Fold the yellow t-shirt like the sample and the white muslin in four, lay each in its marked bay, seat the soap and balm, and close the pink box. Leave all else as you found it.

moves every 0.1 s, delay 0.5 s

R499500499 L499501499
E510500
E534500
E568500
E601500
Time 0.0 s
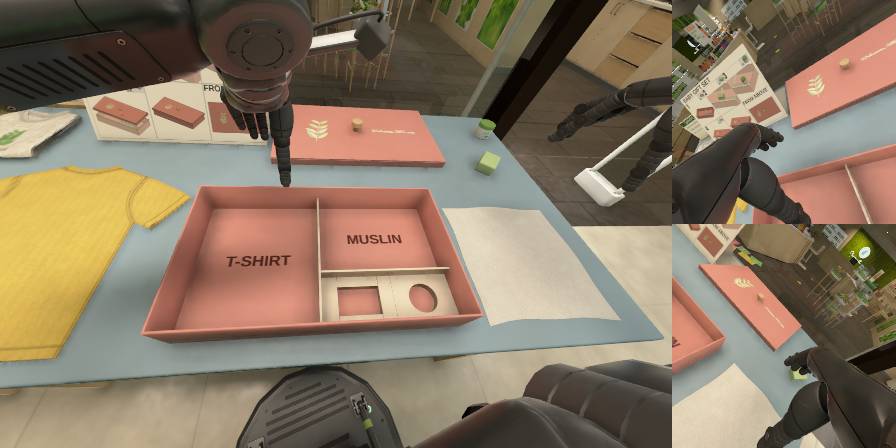C553 R598545323500600500467500594096t515488623i521606624m504606625r487607622l472604602e633553255 L479556327500600500533500406096t515512623i521394624m504394625r487393622l472396602e414521274 E480540

E626500
E635499
E628499
E605499
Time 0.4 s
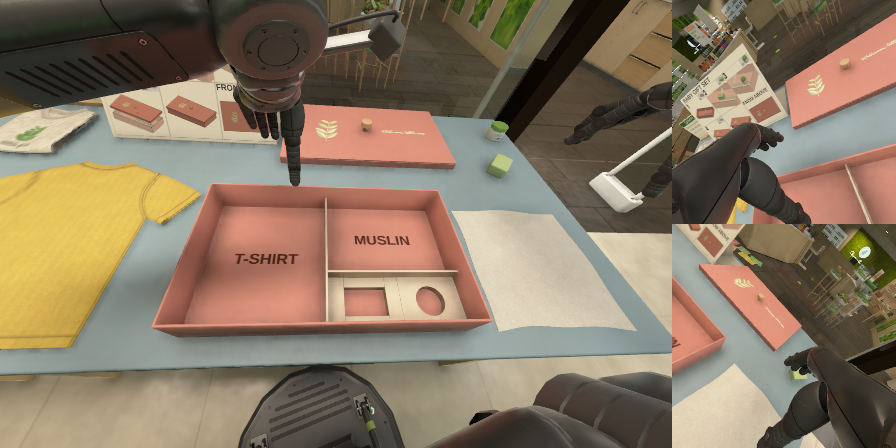C554 R604544316500600499473500596096t515488623i521606624m504606625r487607622l472604602e634553247 L485556328500600500527500404096t515512623i521394624m504394625r487393622l472396602e417521280 E484540

E569500
hold
hold
hold
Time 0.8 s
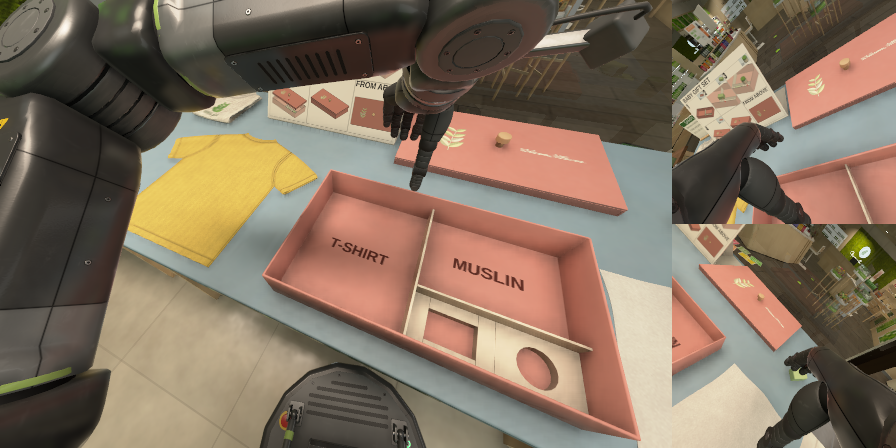C554 R631544257500600500521500598096t515488623i521606624m504606625r487607622l472604602e626553181 L532556323500600500479500402096t515512623i521394624m504394625r487393622l472396602e449521311 E512540

hold
hold
hold
L499500500
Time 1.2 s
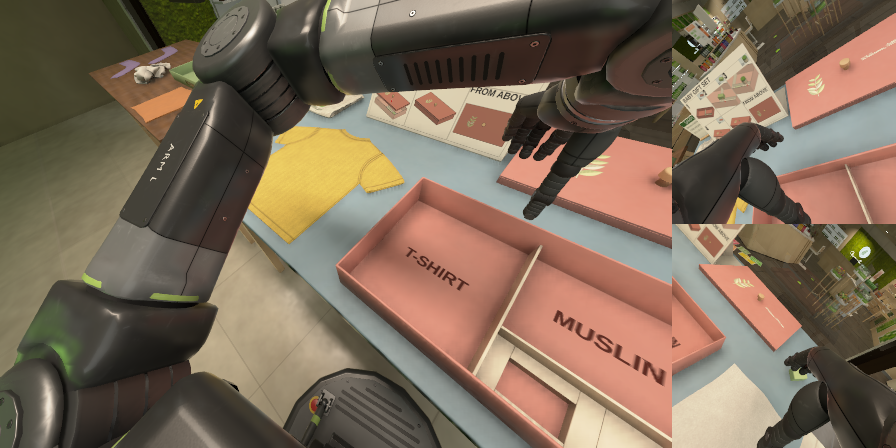C552 R633544218500600500548500588096t515488623i521606624m504606625r487607622l472604602e606553146 L557556309500600500452500412096t515512623i521394624m504394625r487393622l472396602e474521322 E529540

R499498499 L499497499
R498492498e503497503 L498491499e502500498
R498485498501500499500e504492503 L498485498501500499500e502498497
R498479499e503485502 L498479498e501494495
R498476499e502478501 L498476499e500488493
R498471500e503473502 L499471500e500484492
R498474500e502475501 L499474500e500484492
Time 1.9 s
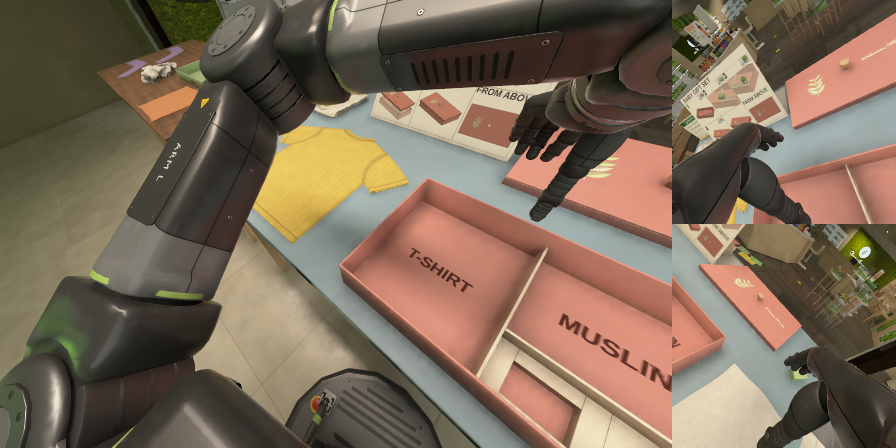C552 R633544216499600500549501587096t515488623i521606624m504606625r487607622l472604602e606553146 L557556308500600500451500413096t515512623i521394624m504394625r487393622l472396602e475521322 E530540

R499477500e501477500 L499478500e500485493
R499480500e500479498 L499481500e499486493
R499480500e499477497 L499480500e499484493
R499480500e498476497 L499480500e499483493
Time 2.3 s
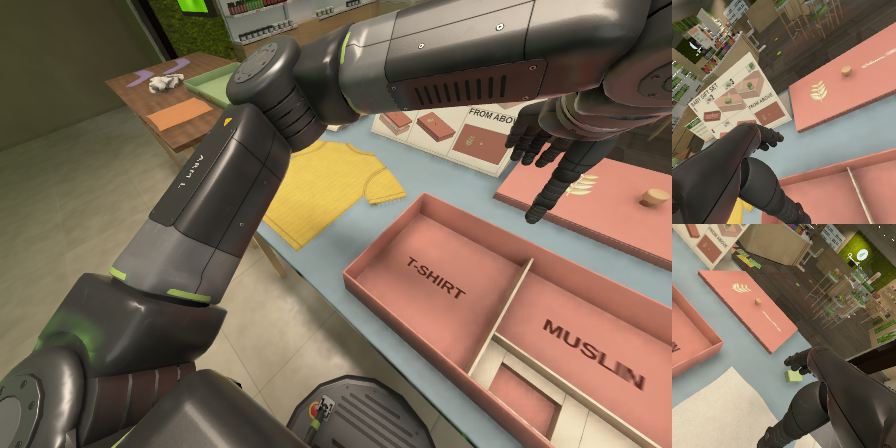C550 R635545220500600501549499587096t515488623i521606624m504606625r487607622l472604602e609557151 L560556312501600501451501413096t515512623i521394624m504394625r487393622l472396602e478528325 E530540

R499479500e499476497 L499480500e499483493
R499479501e499476498 L499481500e499484494
R499480501e499477498 L499480501e499484494
R499482501e499478497 L499482501e499484494
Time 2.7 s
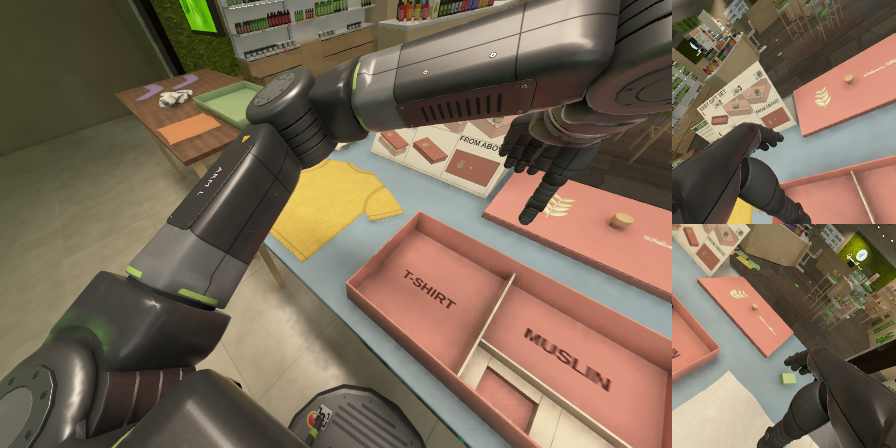C547 R638546225500600501550500587096t515488623i521606624m504606625r487607622l472604602e613557157 L564557318501600501451501413096t515512623i521394624m504394625r487393622l472396602e482532328 E530540

R499479501e499477498 L499480501e500484494
R499480501e499477498 L499481501e500485494
R499478501e499475498 L499480501e500484494
R499478501e499474498 L499479501e501483494
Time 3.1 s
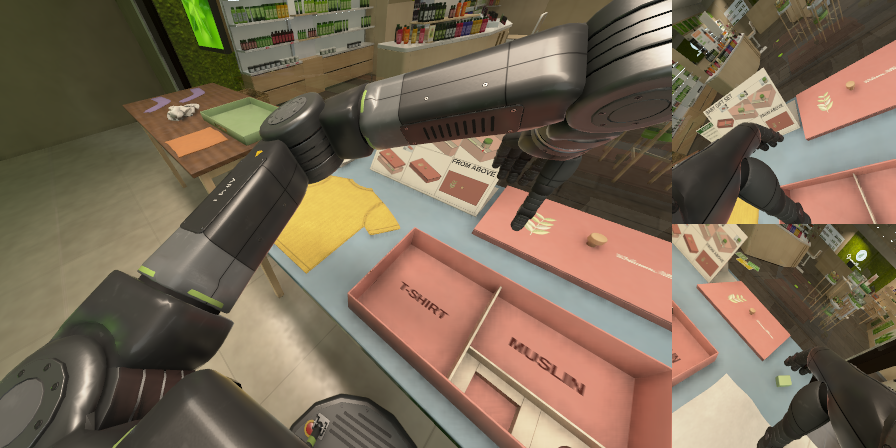C545 R640548229500600501550499587096t515488623i521606624m504606625r487607622l472604602e615559160 L566559322501600501450501413096t515512623i521394624m504394625r487393622l472396602e484536330 E530540

R499480501e499476498 L499480500e501484495
R499483501e500480499 L499483500e501488495
R499482501e500480500 L500483501e502488495
R499480501500500500500e500478500 L499482501499500500500e503488495
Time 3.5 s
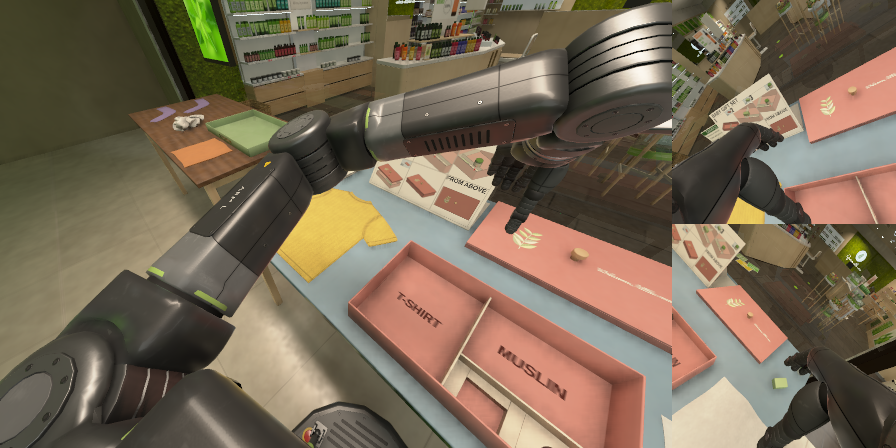C543 R643549233500600500550500587096t515488623i521606624m504606625r487607622l472604602e616559163 L569560326501600501450501413096t515512623i521394624m504394625r487393622l472396602e486539332 E530540

R499482501e500479500 L499483501e503489495
R499488501e499484500 L499489501e503494496
R500493501e500492501 L500494501e505500496
Re501498502 Le504504497
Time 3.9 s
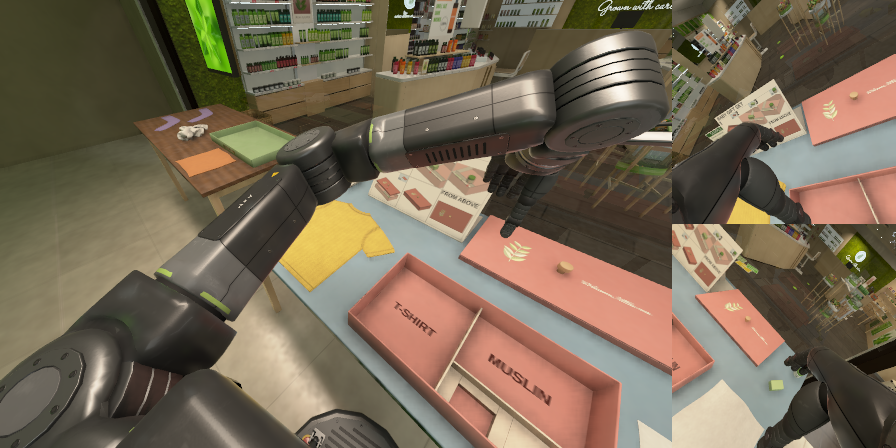C542 R645551237500600500550500587096t515488623i521606624m504606625r487607622l472604602e618558166 L571562330501600501450501413096t515512623i521394624m504394625r487393622l472396602e489543333 E530540

R499501500 L499502500
hold
R498500500499500500500
hold
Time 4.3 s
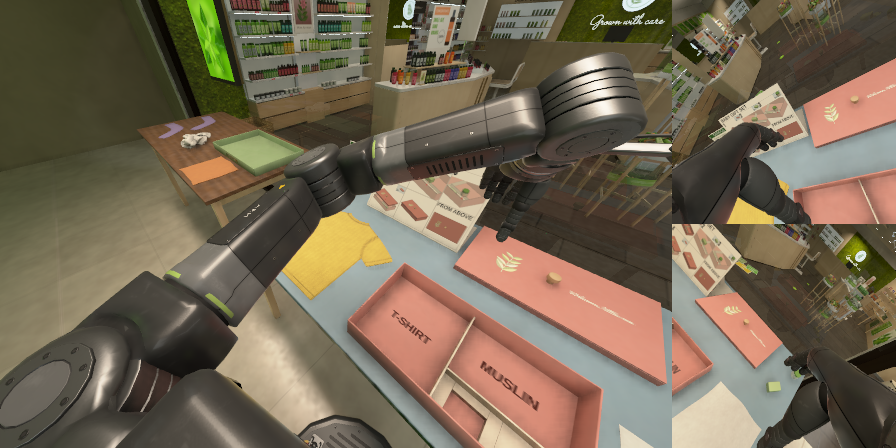C541 R646553240500600500550500587096t515488623i521606624m504606625r487607622l472604602e619561168 L572564332501600500450500413096t515512623i521394624m504394625r487393622l472396602e491548334 E530540

hold
B501504499
B501512497
B503521494
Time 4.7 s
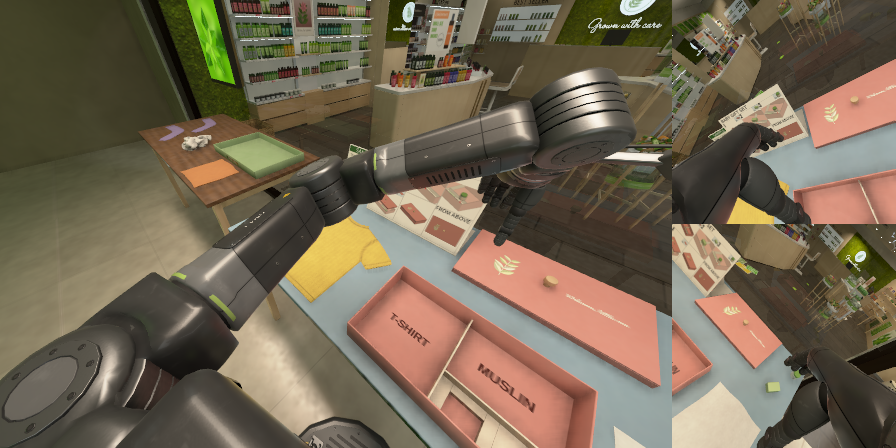C541 R647554240500600500550500587096t515488623i521606624m504606625r487607622l472604602e619562169 L573566333501600500450500413096t515512623i521394624m504394625r487393622l472396602e492551334 E530540

L495500503500500500500 B504530491
B505538489
L499501501 B506546487
B507552485
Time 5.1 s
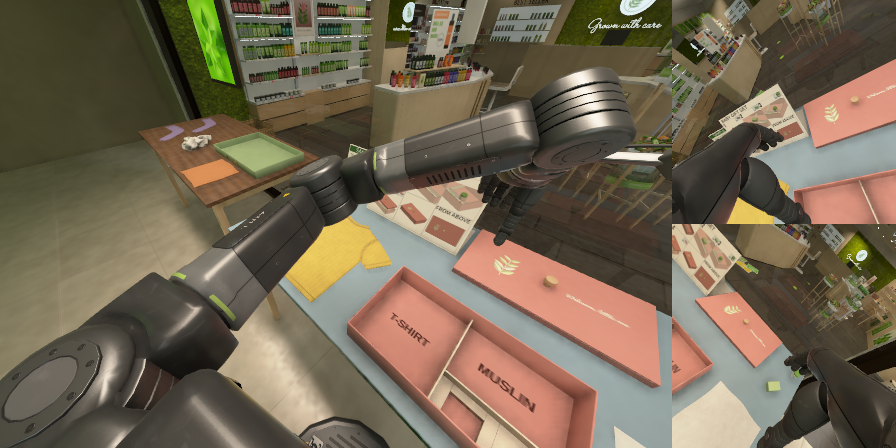C541 R646554240500600500550501587096t515488623i521606624m504606625r487607622l472604602e619562169 L573566333501600500450500413096t515512623i521394624m504394625r487393622l472396602e491551334 E530540

B508559483
B509564482
B510568481
B510570480
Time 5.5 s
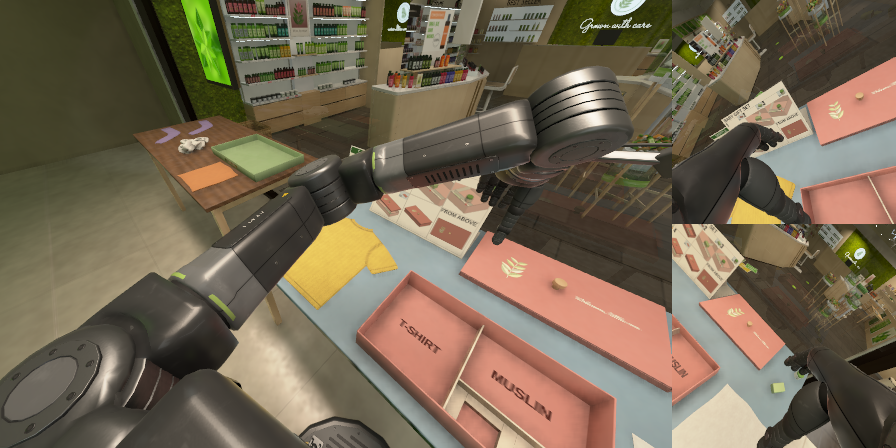C541 R646554240500600500550501587096t515488623i521606624m504606625r487607622l472604602e619562169 L572565333500600500450500413096t515512623i521394624m504394625r487393622l472396602e491551334 E530540

B511573479
B511575479
B511574479
B510572479
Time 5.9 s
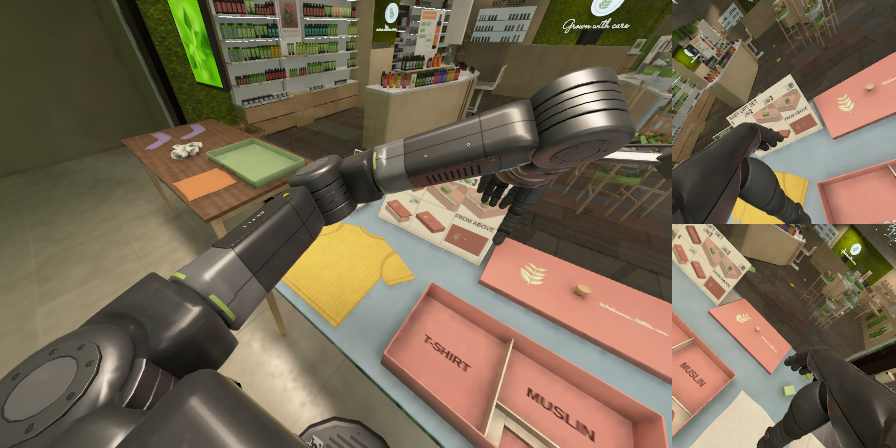C541 R646554240500600500550500587096t515488623i521606624m504606625r487607622l472604602e619562169 L572566333500600500450500413096t515512623i521394624m504394625r487393622l472396602e491551335 E530540

B510571480
B509568481
B509563482
B508557483
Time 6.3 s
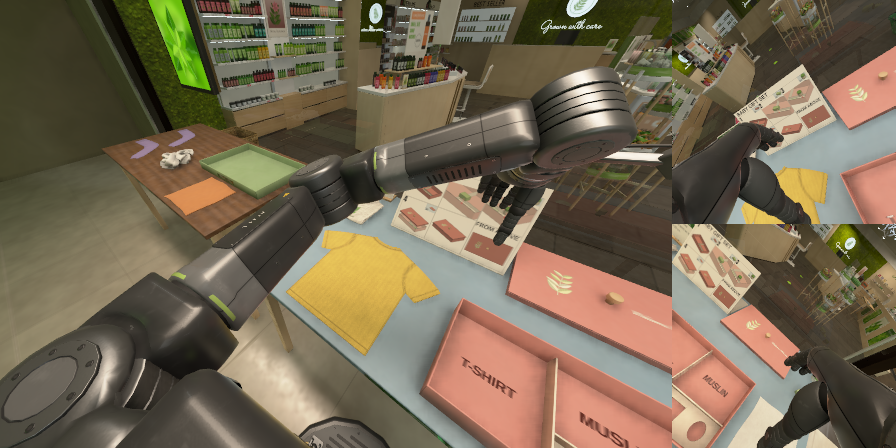C541 R646554240500600500550501587096t515488623i521606624m504606625r487607622l472604602e616562170 L572566333500600500450500413096t515512623i521394624m504394625r487393622l472396602e489551336 E530540

B507552485
B506544488
B505537490
B504528492
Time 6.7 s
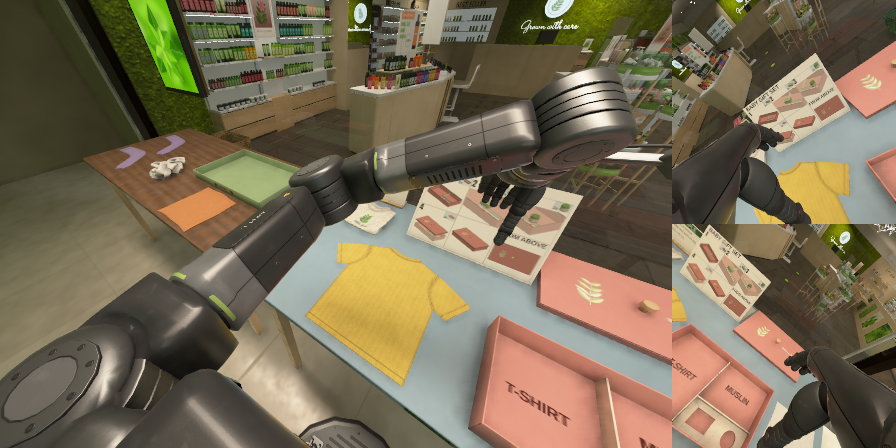C541 R647554240500600500550500587096t515488623i521606624m504606625r487607622l472604602e619562169 L573565333500600500450500413096t515512623i521394624m504394625r487393622l472396602e492551334 E530540

B503520494
B502511497
hold
hold
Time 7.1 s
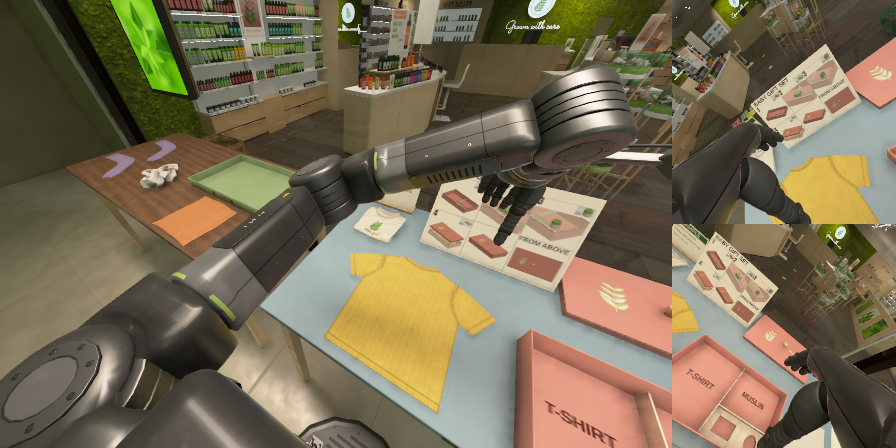C541 R647554240500600500550500587096t515488623i521606624m504606625r487607622l472604602e618562169 L573565333500600500450500413096t515512623i521394624m504394625r487393622l472396602e491551335 E530540

hold
hold
hold
E498501
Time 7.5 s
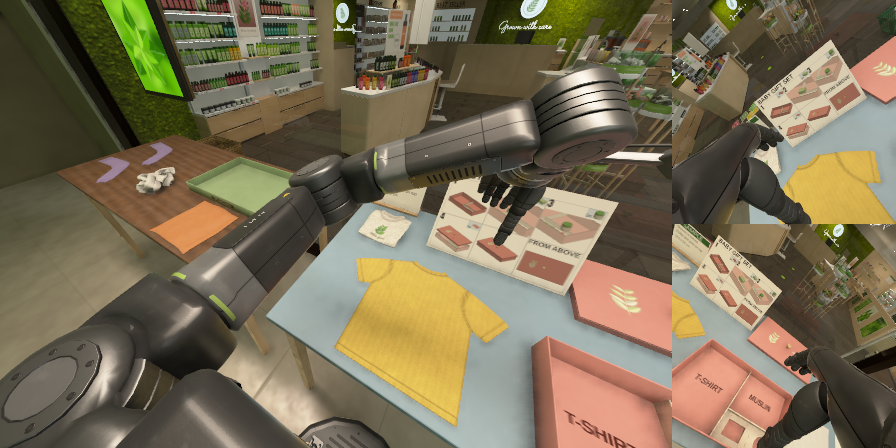C541 R647554240500600499550501587096t515488623i521606624m504606625r487607622l472604602e620562168 L573565333501600500450500413096t515512623i521394624m504394625r487393622l472396602e492551334 E530540

E481507
E452519
E420532
E400540
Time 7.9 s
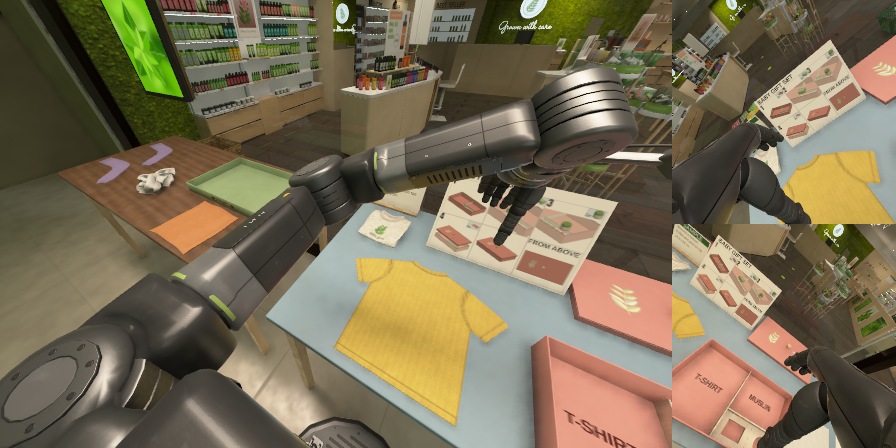C541 R647554240500600500550501587096t515488623i521606624m504606625r487607622l472604602e619562169 L573565333500600500450500413096t515512623i521394624m504394625r487393622l472396602e492551334 E530540

E401540
E423531
hold
hold
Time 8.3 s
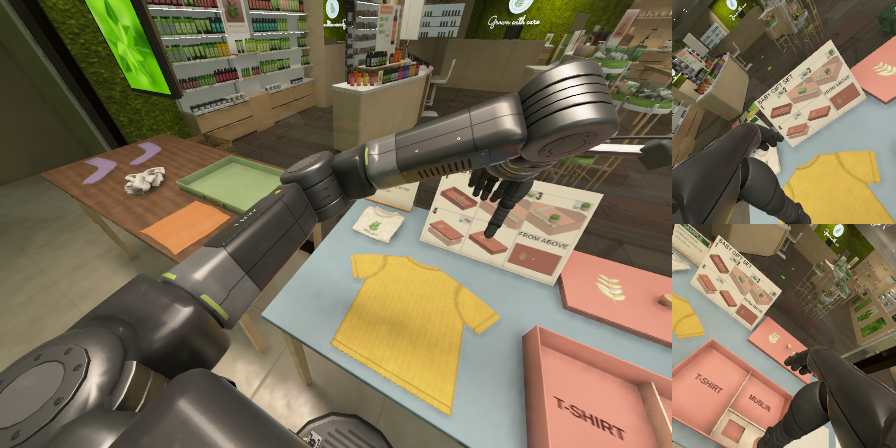C543 R645553255500600500541501591096t515488623i521606624m504606625r487607622l472604602e625561181 L562565340500600500459500409096t515512623i521394624m504394625r487393622l472396602e481550333 E524542

hold
hold
hold
hold
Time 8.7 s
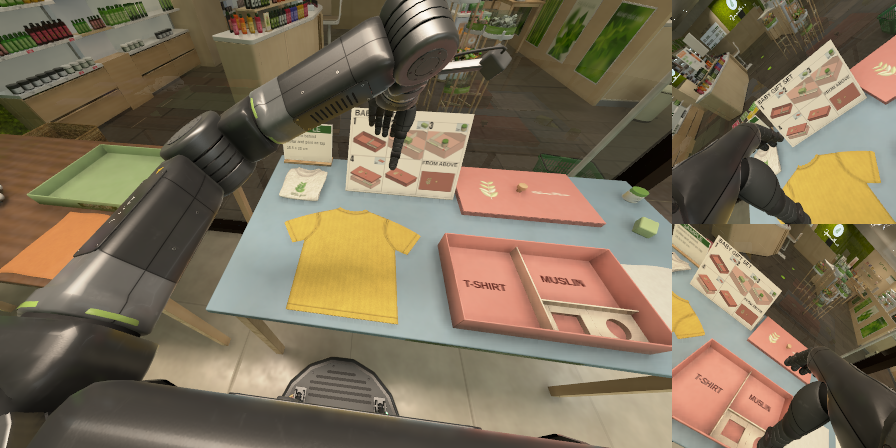C551 R628551306500600499507501600096t515488623i521606624m504606625r487607622l472604602e635559230 L521562358500600500493500400096t515512623i521394624m504394625r487393622l472396602e448548324 E504550

hold
R499501500
R500504500500501500500
R502510501499503501500
R505518503497506502500
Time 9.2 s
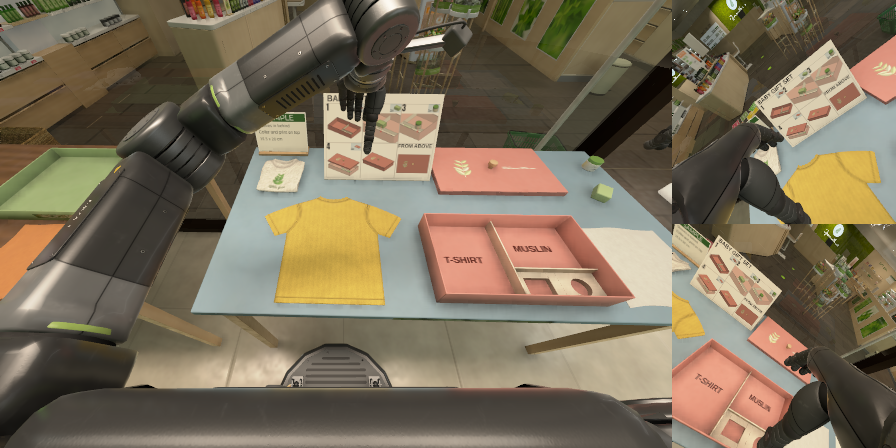C553 R622550316500600499500501600096t515488623i521606624m504606625r487607622l472604602e634558240 L512562359500600500500500400096t515512623i521394624m504394625r487393622l472396602e441547320 E500552

R507526505496508503500e498516502
R507534506496510504500e496524506
R505540508495511505500e495528506
R502546511494512505500e493530508
R498550514494512504500e491531510
R491555517493512504500e488535514
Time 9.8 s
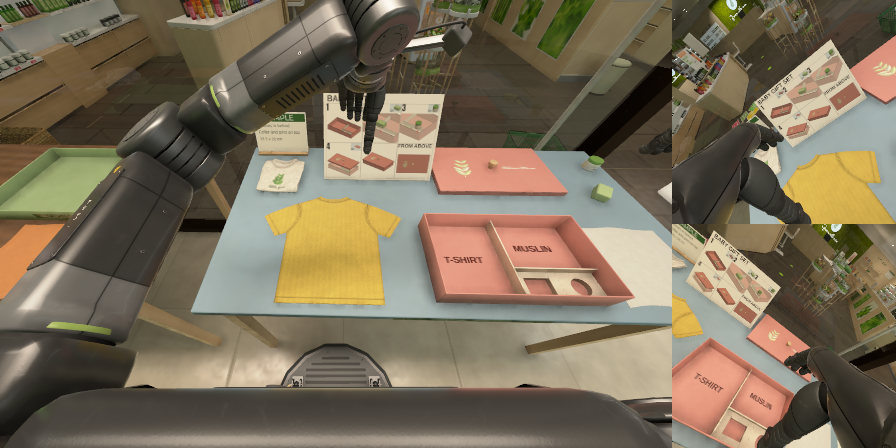C553 R624554316499600498504502600096t515488623i521606624m504606625r487607622l472604602e634560240 L512562359500600500500500400096t515512623i521394624m504394625r487393622l472396602e441547320 E500552

R484557520493511503500e486536517
R475557523493510503500e483536522
R467555526494508501500e479536526
R458549529496506500500e476534530
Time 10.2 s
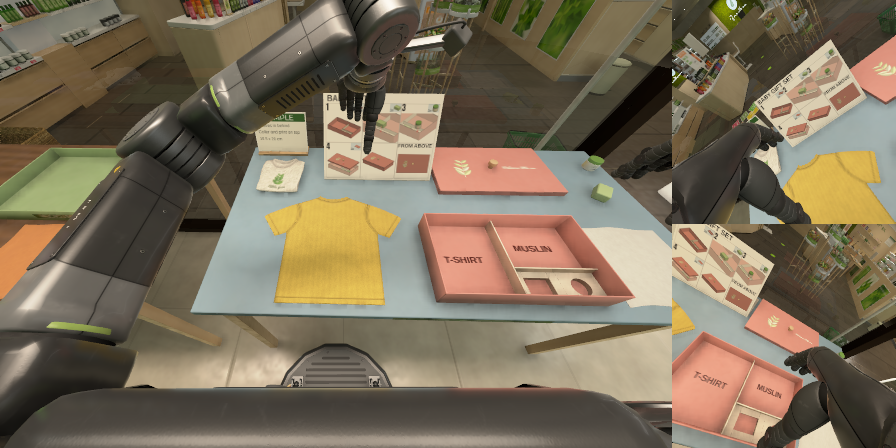C553 R626569319491599491518510598096t515488623i521606624m504606625r487607622l472604602e632570242 L512562359500600500500500400096t515512623i521394624m504394625r487393622l472396602e441547320 E500552

R450543531498505499500e473531533
R444537532499503498500e472527535
R439529532501502496500e469522537
R436521531503500495500
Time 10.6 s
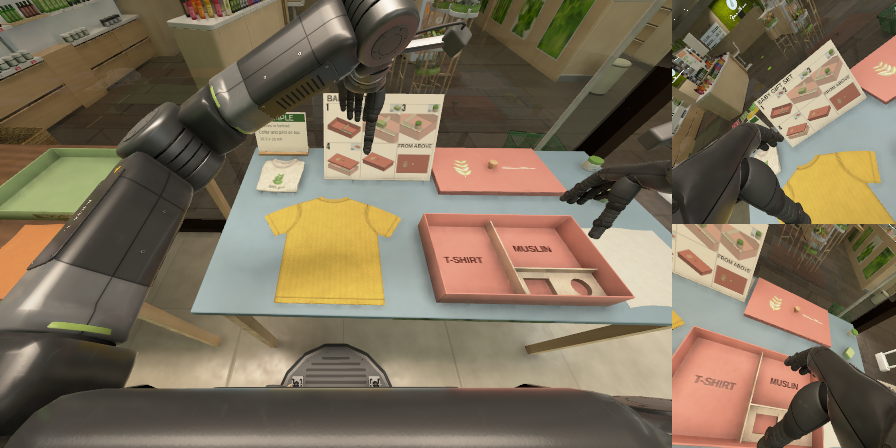C553 R619593328484597483533522592096t515488623i521606624m504606625r487607622l472604602e625588252 L512562359500600500500500400096t515512623i521394624m504394625r487393622l472396602e441547320 E500552

R434512528505499495500
R435507525506498495500
R438501522507498495500e471505532
R443497519508497495500e474501529
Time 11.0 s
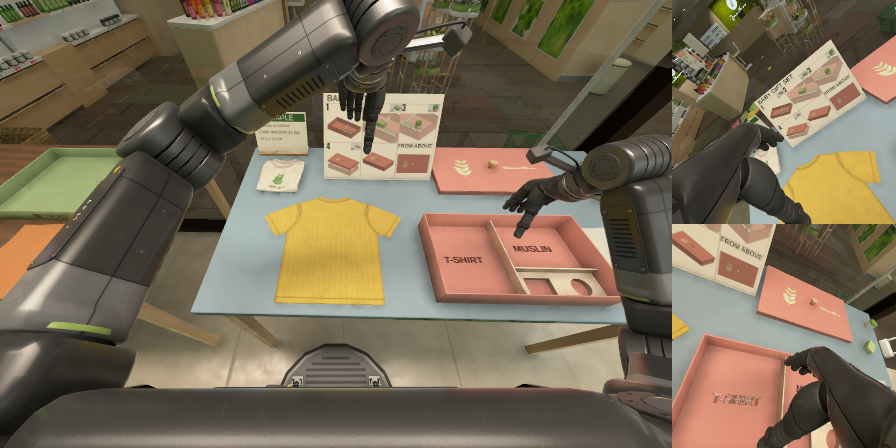C553 R599609340485597480539525589096t515488623i521606624m504606625r487607622l472604602e614599265 L512562359500600500500500400096t515512623i521394624m504394625r487393622l472396602e441547320 E500552

R450494515508497496500e477499525
R456493511508497497500e479499521
R464493507507498497500e482499517
R473494505505498498500e487498512
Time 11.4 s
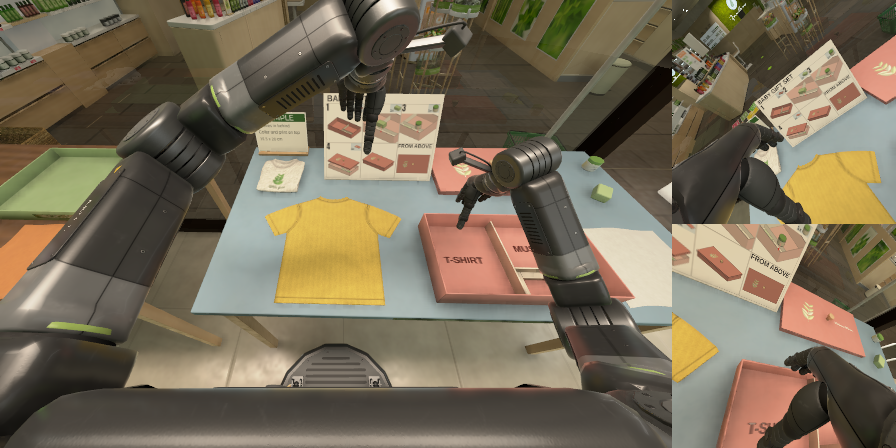C553 R578614350491598485540518590096t515488623i521606624m504606625r487607622l472604602e604603276 L512562359500600500500500400096t515512623i521394624m504394625r487393622l472396602e442547320 E500552

R482496503503499499500
hold
R497500499501500500500
hold
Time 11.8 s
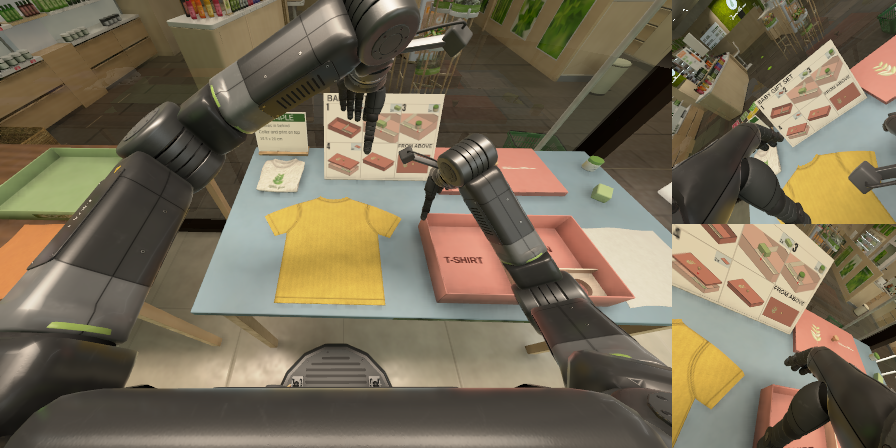C553 R557612357498600495537506593096t515488623i521606624m504606625r487607622l472604602e594603286 L512562359500600500500500400096t515512623i521394624m504394625r487393622l472396602e442547320 E500552

hold
hold
hold
hold
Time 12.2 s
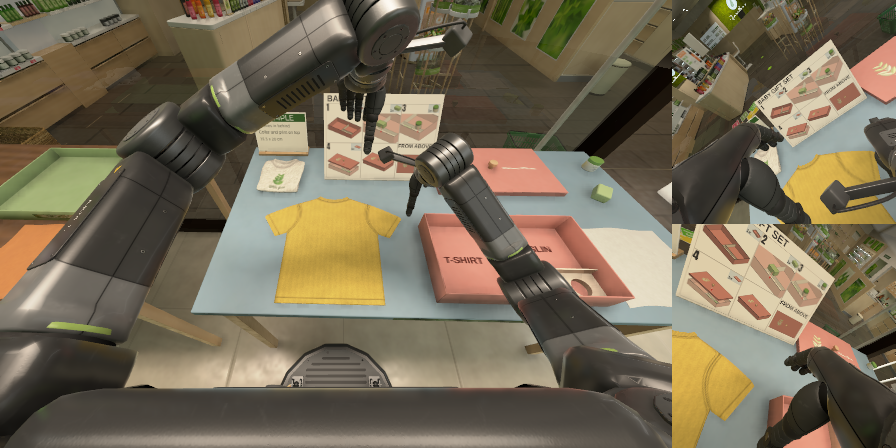C553 R550610359500600499536501593096t515488623i521606624m504606625r487607622l472604602e590603290 L512562359500600500500500400096t515512623i521394624m504394625r487393622l472396602e442547320 E500552

R500501499
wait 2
R499501499 L500502498m500501500r500501500
R499504500t500506501i500494501m500494500r500494500l500496502 L501507491t500494501i500506501m500506500r500506500l500504502e497499500
R499507500500501500500t500511501i500489501m500488500r500488500l500491504 L503514483t500489501i500511501m500512500r500512500l500509504e494497500
R499510500500502500500t500511501i500488501m500488500r500488500 L504519477t500488501i500512501m500512500r500512500e490492499
R498510501t500512500i500488500m500488500r500488500 L505523475t500487500i500512500m500512500r500512500e490490499
R498511501500502500500t500512500i500489500m500488500r500488500l501495503 L506525473500501500500t500488500i500511500m500512500r500512500l501505503e493488499
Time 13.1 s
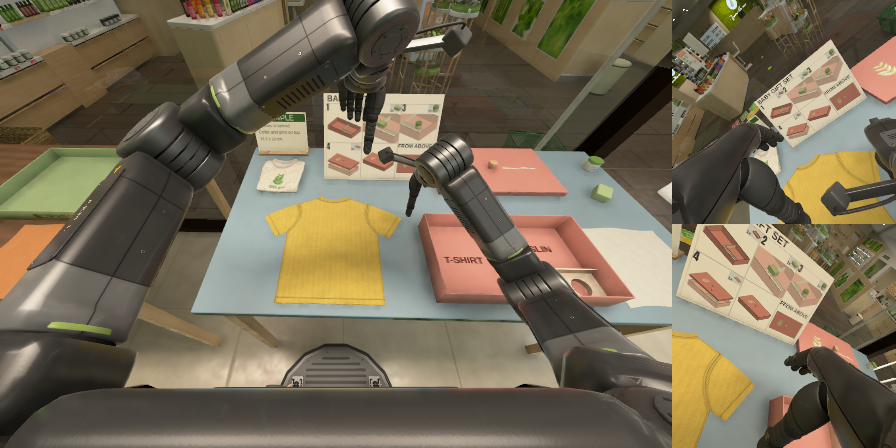C553 R550610359500600500535500594096t515488623i521606624m504606625r487607622l472604602e590603290 L512562359500600500500500400096t515512623i521394624m504394625r487393622l472396602e442547320 E500552

R498514501500502500500t500512500i500490500m500488500r500489500l501490503 L506530471t500489500i500511500m500512500r500511500l501510503e495489499
R498513502500502500500t500505500i500499500m500499500r500494500l500490502 L507529470t500495500i500501500m500501500r500506500l500510502e497488499
R498514502500502499500t501514499i500494500m500497500r500497500l500492501 L507532469t500485499i500506500m500503500r500503500l500508501e503493499
R498516501500502499500t500502500i500497500m500497500 L507536469t500498500i500502500e507508501
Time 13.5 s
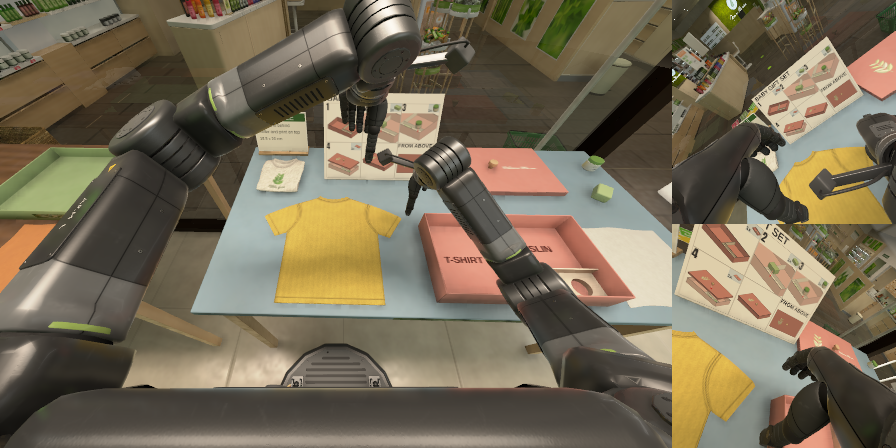C553 R549614360500600500537500593079t515499624i521593626m504594625r488594622l472596606e590604288 L514568353500600500500500400078t515500624i521407626m504406625r488406622l472404606e439546320 E500552

R499514502501503500500t500508499i500494499m500495499r500499500 L508536469t500492499i500507499m500506499e509515502
R499519502500503500500t499496500i500500499m500498500 L509542469t500505500i500500499m500502500e513521502
R498515503501503500500i500501500 L509540471i500499500
R498515503500502500500 L509541472
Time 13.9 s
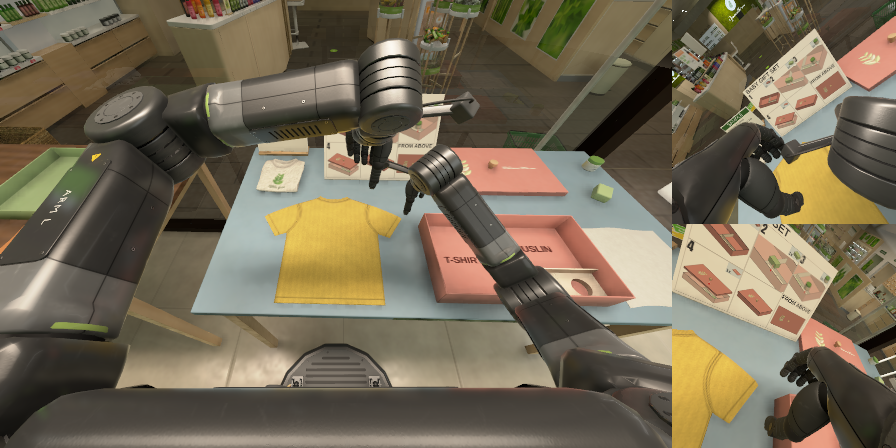C553 R549617360500600500539501592057t515511624i521584626m504584625r488582622l472585609e589605288 L516578342500600501499501400057t515488624i521417626m504416625r488418622l472415609e438541319 E500552

R498517502500502500500 L508543473
R498516502500503500500 L509542475500501500500
R498516502500503500500 L509541476e516532496
R498515502500503500500 L508541478e514542493
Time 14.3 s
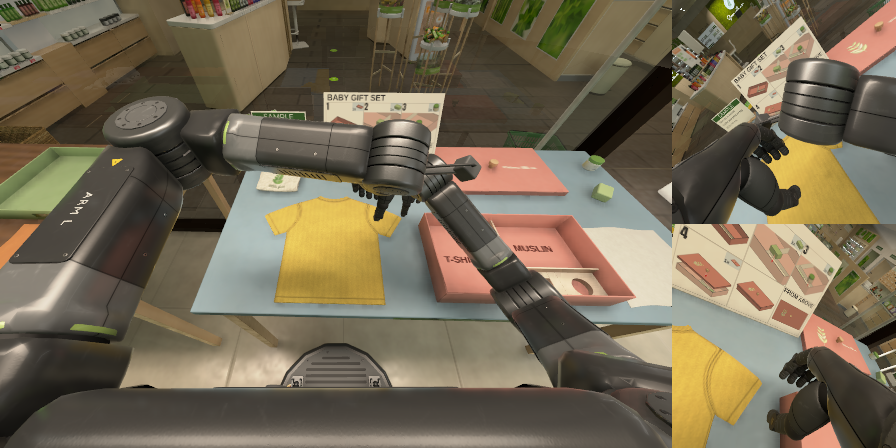C553 R549623361500600500542500591046t515518624i521578625m504580625r488581622l472583609e588607287 L519591331500600500499500400045t515482624i521422625m504421625r488419622l473417609e441546320 E500552

R498515502 L508541480e511550490
R498514501501502500500 L507540483e509552486
R498513501501502500500 L507538484e507550483
R498512501500502500500 L506535487e505547481
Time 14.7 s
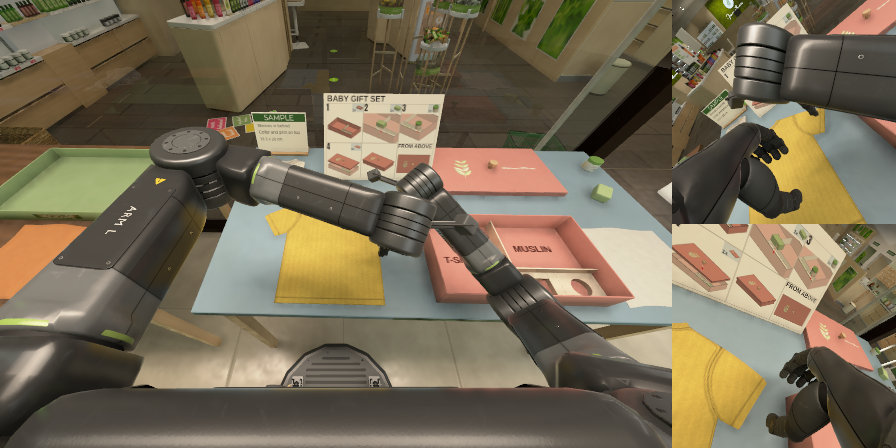C553 R548629362500600500545500589051t515514624i521580625m504580625r488581622l472583609e586609285 L523608321500600500499500400051t515486624i521420625m504420625r488419622l473417609e447556320 E500552

R498511502500502500500 L506534488e503544480
R499510502500502500500 L506530490e502538480
R499509501 L505526491e502530482
R499506500 L503516495e501518489
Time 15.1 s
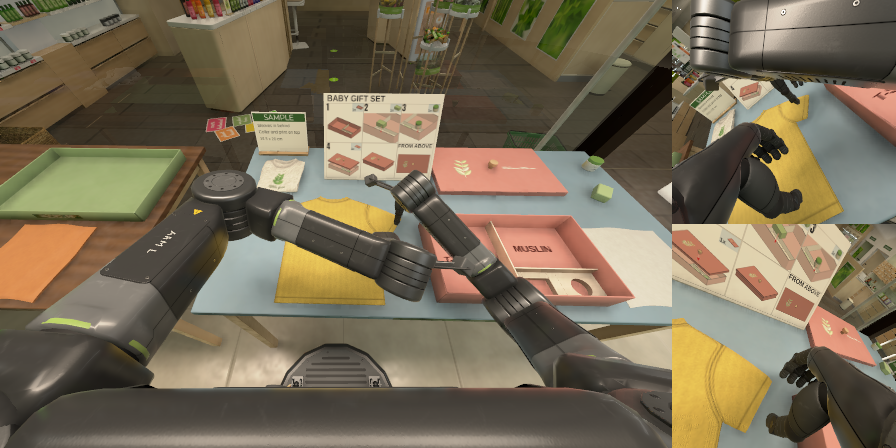C553 R547635363500600500548500588051t515514624i521580625m504580625r488581622l472583609e585611284 L526623313500600500499500400052t515486624i521420625m504420625r488419622l473417609e452574316 E500552

hold
hold
L499501500
hold
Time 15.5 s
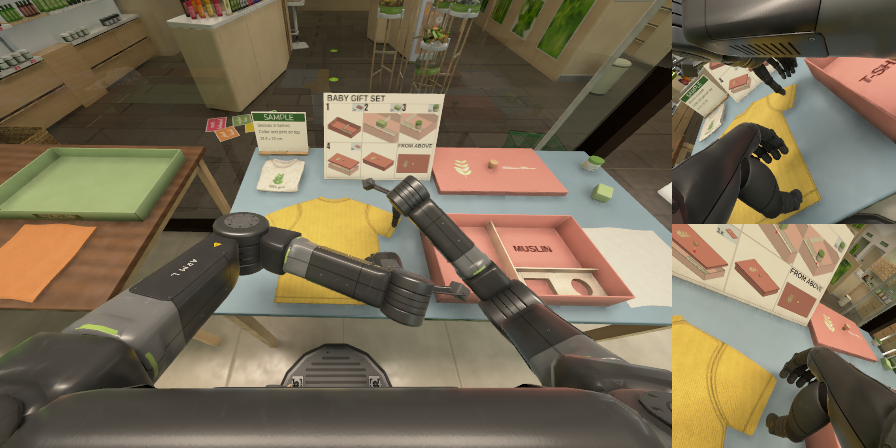C553 R547639364500600500551500586051t515514624i521580625m504580625r488581622l472583609e584612284 L529636309500600500499500400052t515486624i521420625m504420625r488419622l473417609e454592308 E500552

hold
hold
L499501499
hold
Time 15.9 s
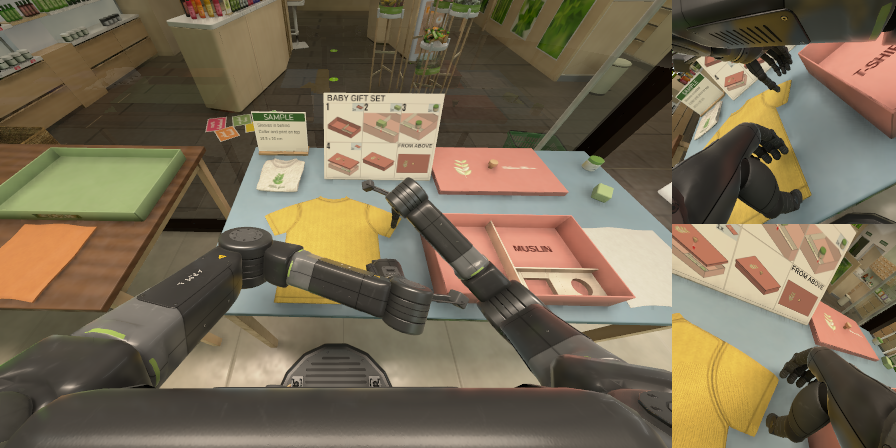C553 R547640364500600500551500586051t515514624i521580625m504580625r488581622l472583609e583612284 L530640308500600500499500400052t515486624i521420625m504420625r488419622l473417609e454596305 E500552

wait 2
R498505500500501500500r500495500l500496500 L499506500t500499500r500505500l500504500
R496510500500502500500t501508500i500496500m500498500 L498510501t500491500i500504500m500502500e496509494
R494515500500502500500t500502500i500498500r500498500l500499500 L498514501t500498500i500502500r500502500l500501500e494516489
R494515501500502500500t500505500i500497500m500498500r500499500l500499500 L497515501t500494500i500504500m500503500r500501500l500501500e494519486
R495515501500502500500t501515497i500491499m500494499 L497516500t501484497i500509499m500506499e494516488
R496512501t500503500i500498500m500499500 L497513501t500498500i500502500m500501500e495512491
R497508500t500495501i500501500m500499500 L499508500500500500500t500506500i500498500e498507495
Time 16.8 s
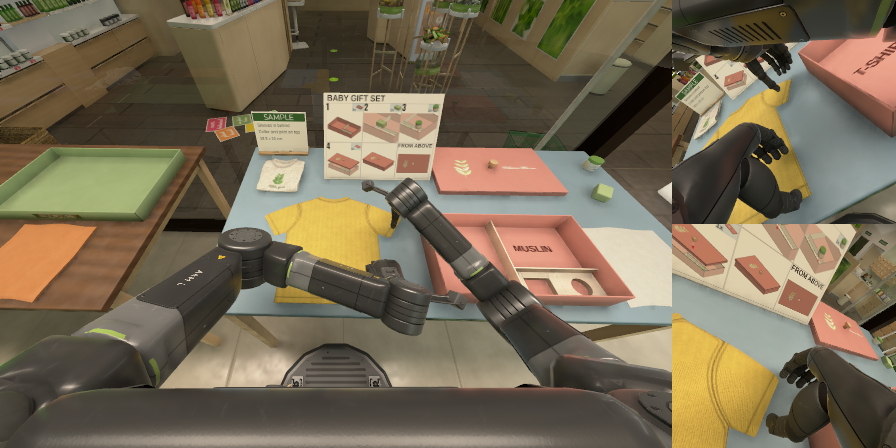C553 R547641364500600500551500586051t515514624i521580625m504580625r488579622l472581609e583612284 L530641308500600500499500400051t515486624i521420625m504420625r488421622l473419609e454596305 E500552

Rm500501500 Lt499510501
hold
hold
hold
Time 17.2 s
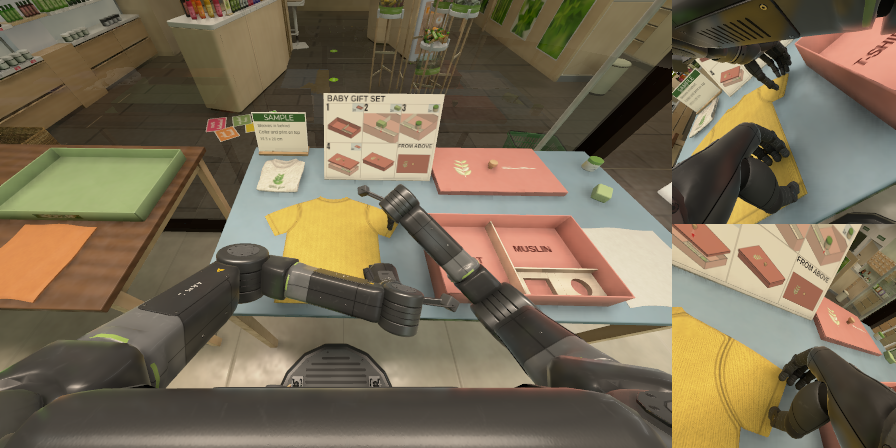C553 R545647365500600500554500584032t516526623i521572625m504575625r488577622l472579609e580614283 L529648308500600500499500400031t516473623i521428625m504425625r488423622l472421609e451604300 E500552

R499502500 L500502500
R499503500 L500503500
R499504500 L499504500
R500504499 L499504500
R500504499 L499504500
R500504499 L499504500
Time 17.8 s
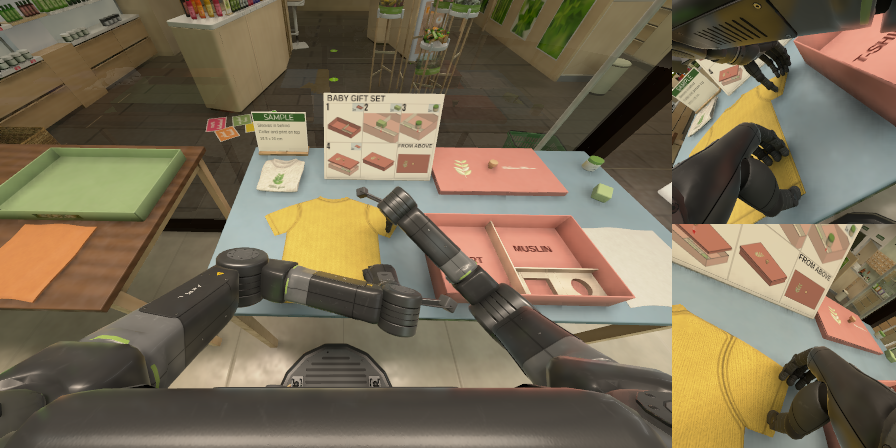C553 R544648365500600500554500584043t515517625i521576625m504576625r488577622l472579609e580614283 L529648308500600500499500400044t515482624i521424625m504423625r488423622l472421609e451605299 E500552

R500504500 L499505499
R499505500 L499504499
R499505500
Rm500501501 Lt501500501m500501500
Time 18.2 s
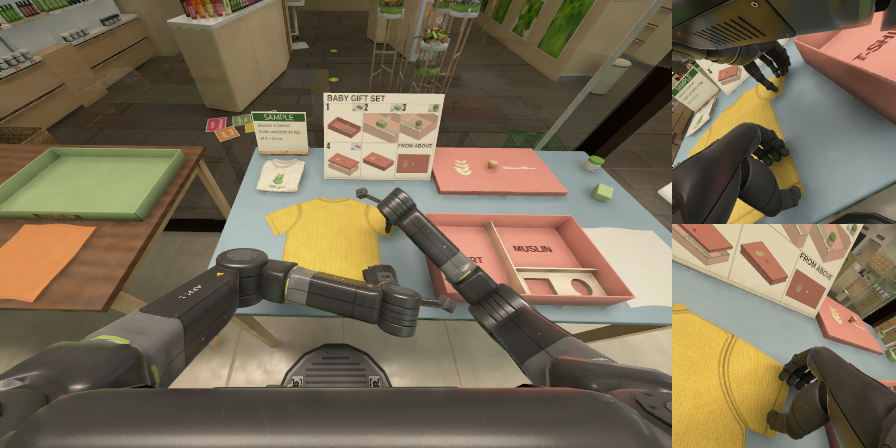C553 R544649365500600500554500584043t515517625i521576625m504576625r488577622l472579609e580615283 L529649308500600500499500400044t515482624i521424625m504423625r488423622l472421609e451605299 E500552

R500505499
Lt501501501
hold
Ri500501501
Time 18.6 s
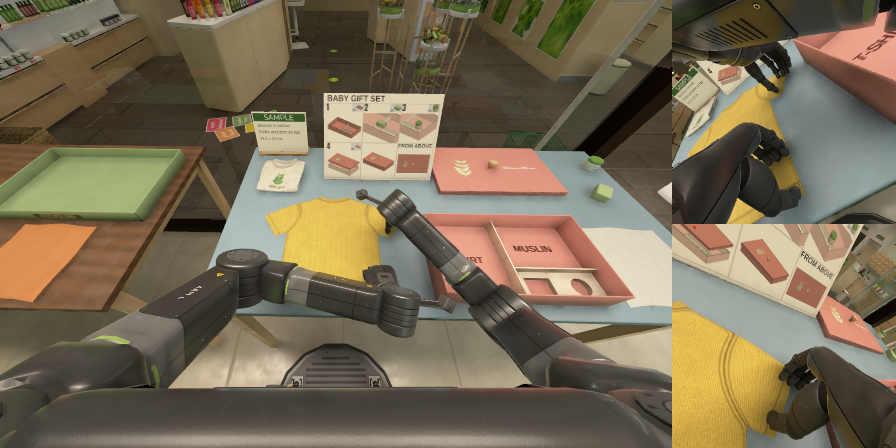C553 R544650365500600500554500584043t515517625i521576625m504576625r488577622l472579609e580615283 L529649308500600500499500400044t515482624i521424625m504423625r488423622l472421609e451605299 E500552

Rt500501500 Lm500501501
Lt501502500
Rt500504500i500496500m500497501r500496500l500497500 L499504500t501497500i500503500m500503500r500504500l500503500
R500505500t500506500i500493500m500495501r500495500l500495500 Lt500495500i500505500m500506500r500505500l500505500
Rm500495500r500495500l500495500 Lr500505500l500505500
Rt500505500i500493500m500494500r500495500l500495500 Lt500494500i500504500m500505500r500505500l500505500
R499504499t500505500i500493500m500494500r500495500l500495500 Li500504500m500505500r500505500l500505500
Rt500505500i500492500m500495500r500495500l500495500 L499503500t501494500i500504500m500505500r500505500l500505500
Rt500506500i500492499m500495500r500495500l500495500 Lt501494500i500504500m500505500r500505500l500505500
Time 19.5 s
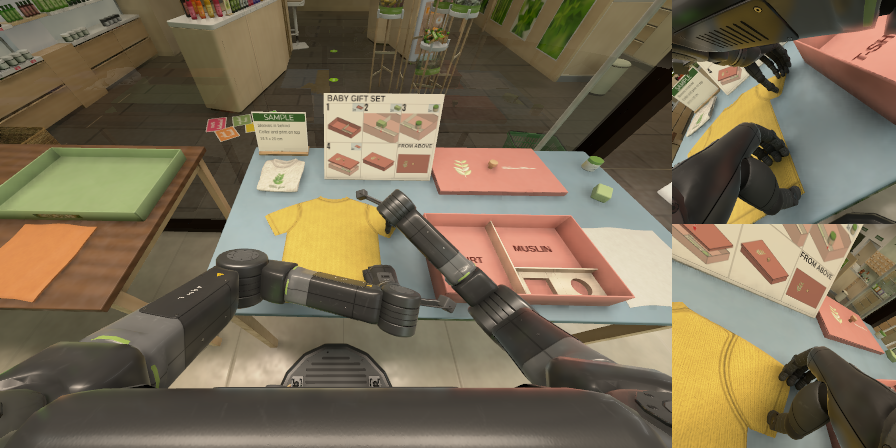C553 R544650365500600501554499584040t515519625i521574626m504575626r488574622l472577609e580615283 L529649308500600500499500400041t515481625i521425625m504425625r488426622l472423609e451605299 E500552

Rt500506499i500492499m500495500r500495500l500495500 Lt501493499i500504500m500506499r500505500l500505500
Rt500506499i500493499m500495500r500495500l500495500 L499504500t500493499i500504500m500506499r500505500l500505500
R500504499t500506500i500495500m500495500r500495500l500495500 Li500505500m500505500r500505500l500505500
R500504499i500495500m500495500r500495500l500495500 Lt500496500i500505500m500504500r500505500l500505500
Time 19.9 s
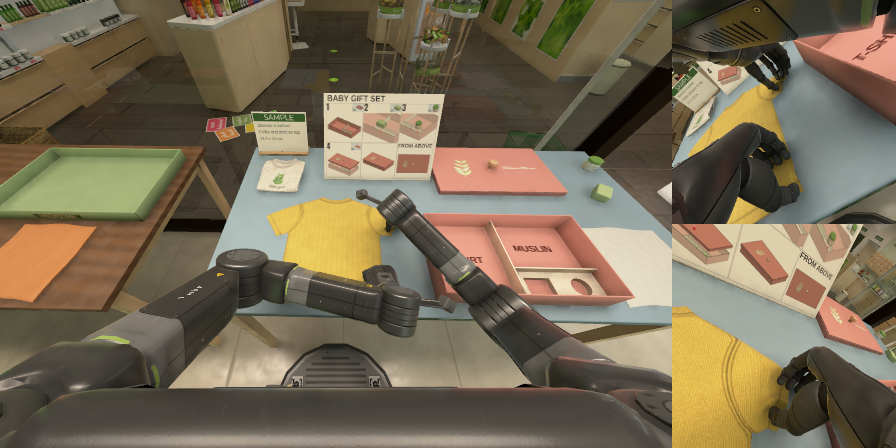C553 R544650365500600500554500584027t515524625i521566626m504567625r488568622l472571609e579615283 L529649308500600500499500400031t514478625i521431625m504431626r488432622l472429609e451605299 E500552

Rt500505500i500495500m500496500r500494500l500494500 Lt500496500i500505500m500504500r500505500l500505500
Rt500507499i500494499m500495500r500494500l501494500 Lt500496500i500505500m500505500r500505500l500505500
Rt500508499i500494499m500496500r500494500l501494500 L499504501t500495500i500505500m500505500r500505500l500505500
Ri500495499m500496500r500494500l500494500 Lt501495500i500506500m500505500r500506500l501506500
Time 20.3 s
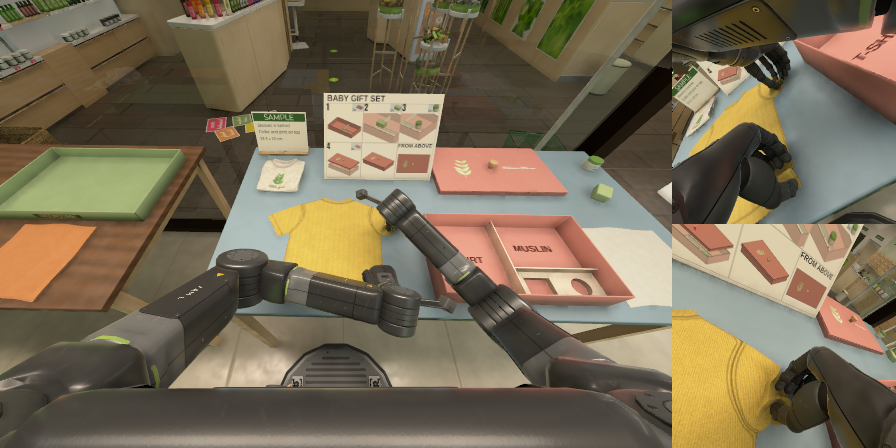C553 R544650365500600500554500584014t515529624i521557625m504560625r488562622l472564609e579615283 L529649308500600500499500400019t515471624i521436625m504438625r488438622l472436609e451605299 E500552

Rt501502499m500496500r500494500l500495500 Lt501495500i500506500m500505500r500506500l501506500
Rm500495500l500495500 Lt501494500i500507500m500505500r500506500l500506500
Rm500495500 Lt501494500i500507499m500506500
Rt501509498i500496499m500500499 L499504499t501496499i500504499m500502499
